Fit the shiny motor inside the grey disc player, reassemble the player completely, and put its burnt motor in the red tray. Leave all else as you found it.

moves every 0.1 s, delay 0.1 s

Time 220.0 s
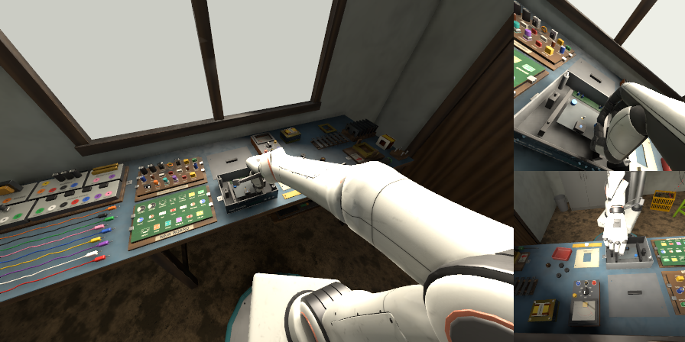C546 R495645369498600506472494596000t524552655i526579657m509564589r486560580l469559573e541533250 E504545

R501499500
hold
hold
hold
hold
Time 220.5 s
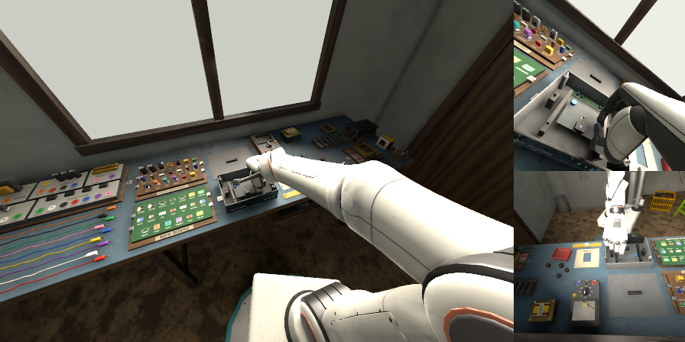C546 R495645369498600506472494596000t524552655i526579657m509564589r486560580l469559573e540533250 E504545

hold
R501500499
R501500498
R501500498
R502500499
R502501500
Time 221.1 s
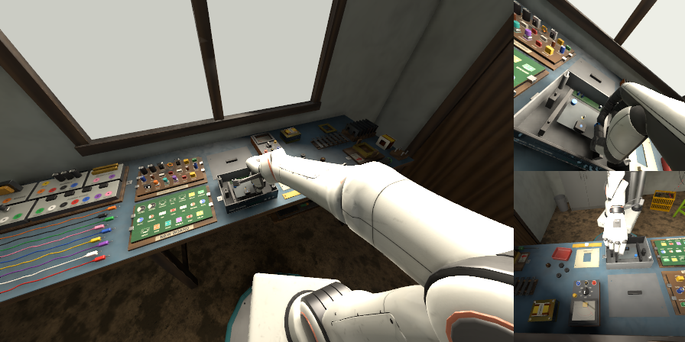C546 R495645369498600506472494596000t524552655i526580657m509564589r486560580l469559573e541533250 E504545

R501501501
R500501502
R499500502
R498499500
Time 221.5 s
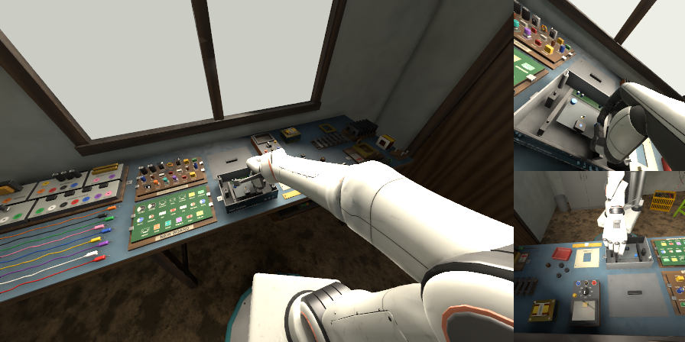C546 R495645369498600506472494596000t524552655i526579657m509564589r486560580l469559573e540533250 E504545

R498499499t502508496i502492496r500501499
R498499499
R500500498
R501500497
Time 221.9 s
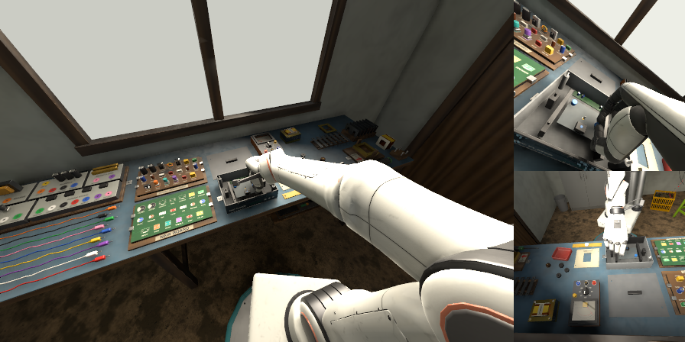C546 R494645369498600506472494596000t524552654i526579657m509564589r486561580l469559572e540533251 E504545

R503501497
R504501498
R504501499
R504501500
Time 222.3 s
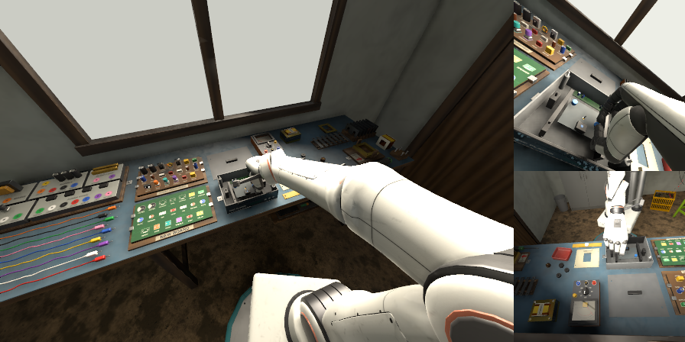C546 R495645369498600506472493596000t524552654i527579657m509564589r486561580l469559572e541533250 E504545

R502500502
R501501503
R499500503
R498500501
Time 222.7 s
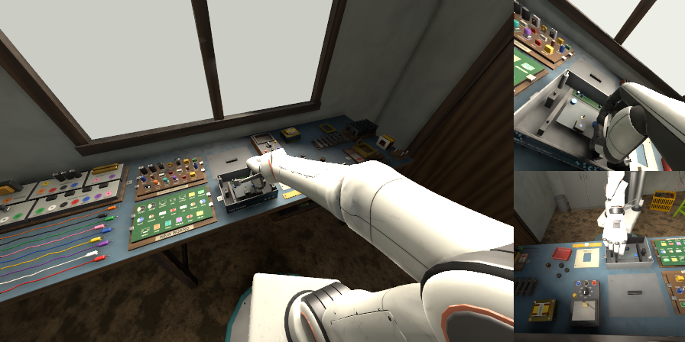C546 R495645369498600506472494596000t525553654i527579657m509564589r486561580l469559572e540533251 E504545

R497499499
R498499497
R501500498
R503501499
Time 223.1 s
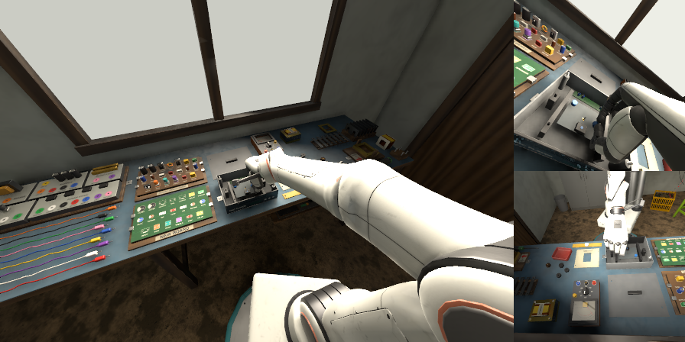C546 R494645369499600506472494596000t525553654i527579657m509564589r486561580l469559572e540533251 E504545

R503500499
R502500499
hold
hold
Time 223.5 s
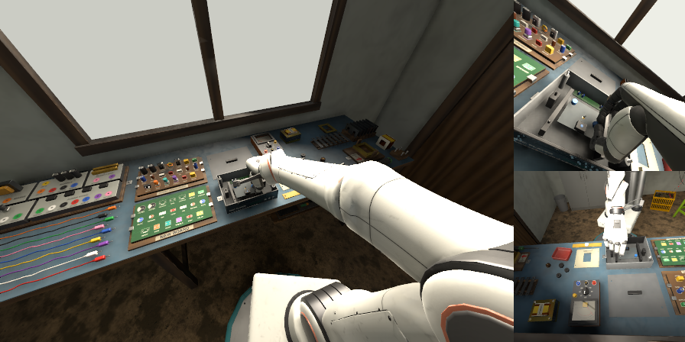C546 R495646369498600506472494596000t525553654i527579657m509564589r486561580l469559572e540533250 E504545

R501503500t500509497i501490494
R501506500t500514494i502485491m500499501r500500501
R501508499t501515494i503484490r500501500
R501510499m500500499
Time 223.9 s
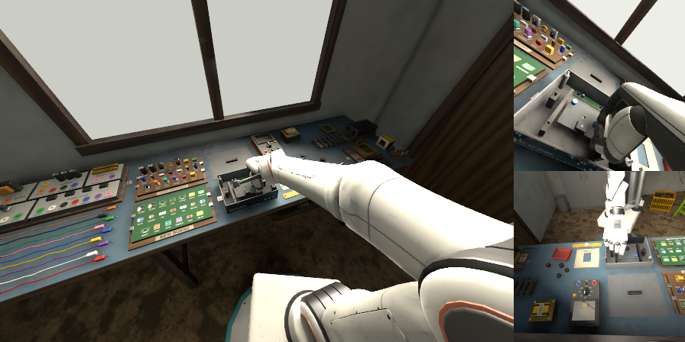C546 R494646369498600507472493596000t525553653i526579657m509564590r486561580l469559572e540533251 E504545

R502512499i504483490
R502514499t502515494
R502515499
hold
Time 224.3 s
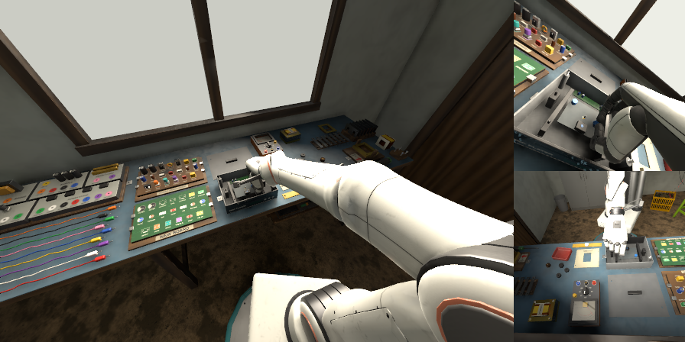C546 R494646370498600507472492596000t525554651i528580658m509564589r486561580l469559573e540533252 E504545

hold
R501515499
R501517499
R502518498
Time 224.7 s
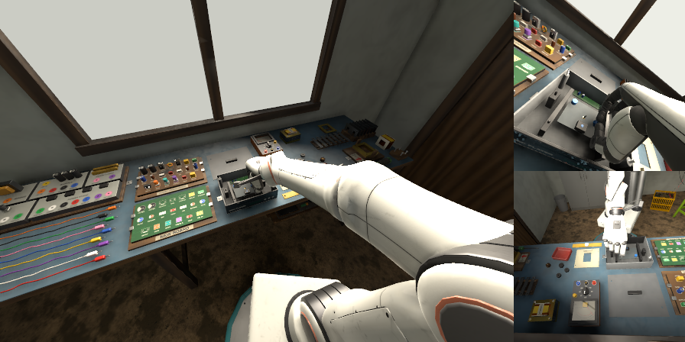C546 R494647370497600508472492596000t526554650i529580658m509564589r486561580l469559573e540533252 E504545

R502517498
hold
hold
R502519499
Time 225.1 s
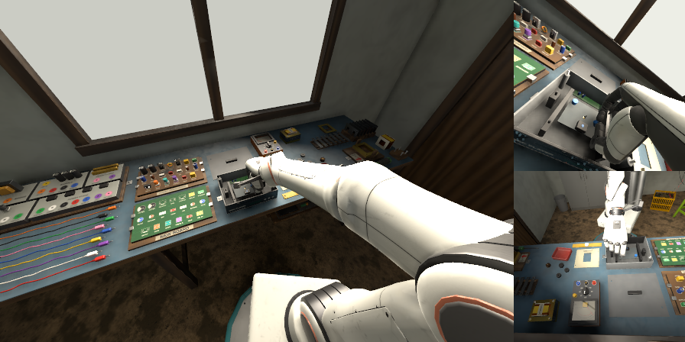C546 R494647370497600508472492596000t525554650i529580657m509564589r486561580l469559573e540533252 E504545

R502521499
R502521498
R502521498t501513499i500483492
Rt501510500i500486493m500500501
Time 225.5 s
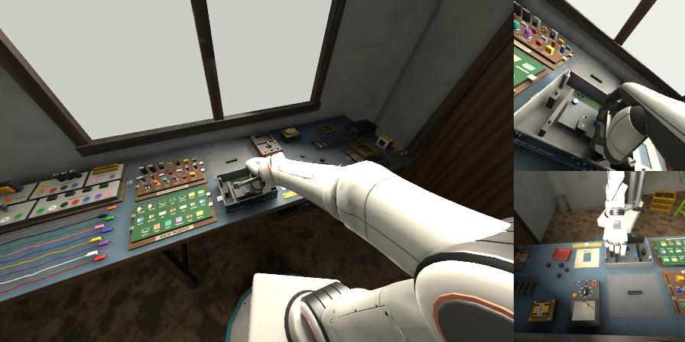C546 R494647370497600508472491596000t525554649i529580657m509564589r486561580l469559573e539533252 E504545

Rt501508502i500489496m500499502r500499501l501499501
Ri502489496m500499504r500499502l501499502
Rt502506503i502490497r500499503
Rt501504504i501493498m500500504r500499503l501499503
